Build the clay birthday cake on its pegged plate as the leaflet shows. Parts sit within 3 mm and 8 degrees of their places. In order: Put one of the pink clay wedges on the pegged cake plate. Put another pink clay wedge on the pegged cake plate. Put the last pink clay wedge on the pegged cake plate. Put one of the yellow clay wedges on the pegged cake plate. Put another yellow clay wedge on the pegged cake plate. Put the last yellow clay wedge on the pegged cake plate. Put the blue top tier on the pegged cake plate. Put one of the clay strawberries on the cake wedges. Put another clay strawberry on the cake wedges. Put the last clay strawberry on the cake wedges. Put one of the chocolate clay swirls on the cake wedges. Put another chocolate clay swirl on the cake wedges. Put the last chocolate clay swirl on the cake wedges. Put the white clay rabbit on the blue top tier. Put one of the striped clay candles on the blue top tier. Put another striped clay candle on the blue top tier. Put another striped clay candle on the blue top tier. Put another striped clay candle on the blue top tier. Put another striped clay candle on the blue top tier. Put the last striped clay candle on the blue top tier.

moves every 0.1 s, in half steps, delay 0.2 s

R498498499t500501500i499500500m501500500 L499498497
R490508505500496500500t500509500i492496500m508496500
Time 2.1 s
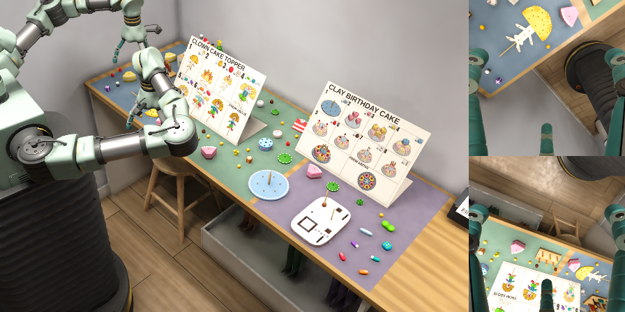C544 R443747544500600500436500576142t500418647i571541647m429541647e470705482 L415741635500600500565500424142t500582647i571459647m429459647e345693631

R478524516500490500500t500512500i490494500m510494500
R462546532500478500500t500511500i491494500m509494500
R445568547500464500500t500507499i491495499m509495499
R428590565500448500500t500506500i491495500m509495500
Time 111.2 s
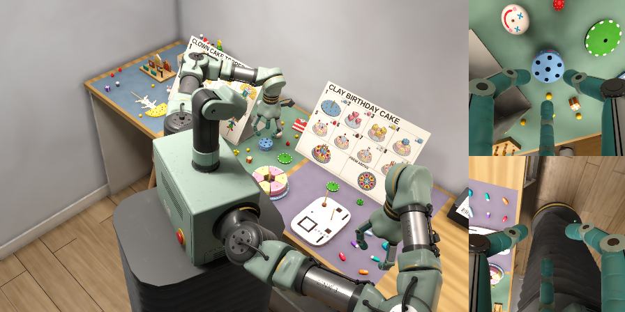C544 R596728410500600500413501451054t500465647i530517647m470518646e584691344 L542790593500600500577500436047t500531647i527484646m473485647e473721591

L499512496t500509500i508495500m493495500
L500526494t500511500i510494500m491494500
L500546494m492495500
L501556496i504498500
L499560497
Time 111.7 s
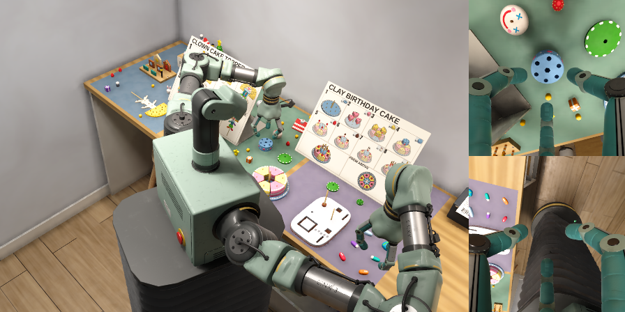C544 R596728410500600500413501451054t500465647i530517647m470518646e584691344 L543792592500600500577500436063t500540647i534480646m466480647e473722591

L498556499
L498548499
L498538499
hold
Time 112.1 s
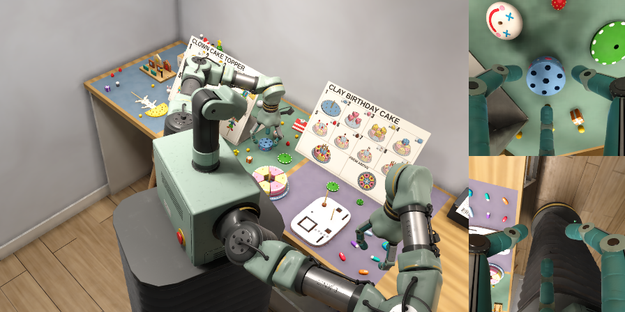C544 R596728410500600500413501451054t500465647i530517647m470518646e584691344 L543801592499600500577500436068t500542647i537479646m464479647e474726590

L498512499
hold
hold
hold
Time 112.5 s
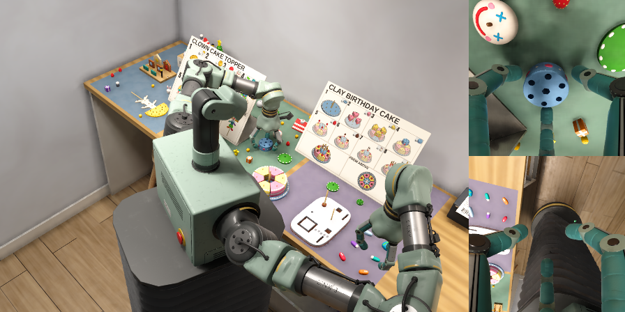C544 R596728410500600500413501451054t500465647i530517647m470518646e584691344 L543805592500600500577500436068t500542647i537479646m463479647e475727590

hold
Lt500495500i496502500m504503500
hold
Lt500495500i496502500m504503500
Lt500495500i496502500m505502500
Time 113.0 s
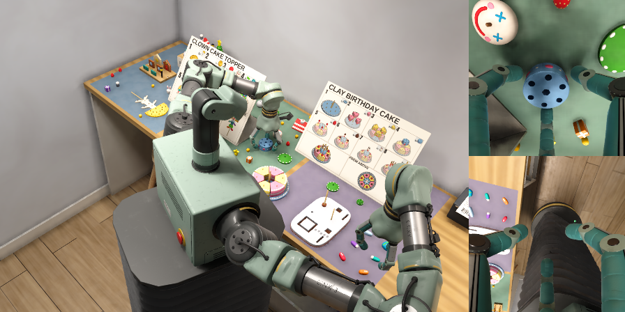C544 R596728410500600500413501451054t500465647i530517647m470518646e584691344 L543805592500600500577500436062t500539647i534480646m466481647e475727590

Lt500495500i496502500m505502500
Lt500495500i496502500m505502500
Lt500499500i501500500m504503500
Lt500497499i497502499m504503499
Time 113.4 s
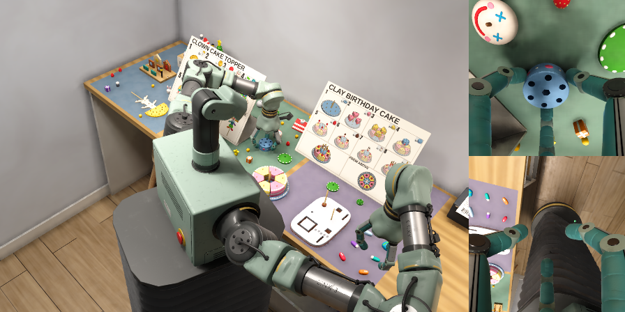C544 R596728410500600500413501451054t500465647i530517647m470518646e584691344 L543805592500600500577500436053t500534647i532482647m471483647e475727590

Lt500493498i491505498m508505497
Lt500489497i486508496m512507495
hold
Lt500490497
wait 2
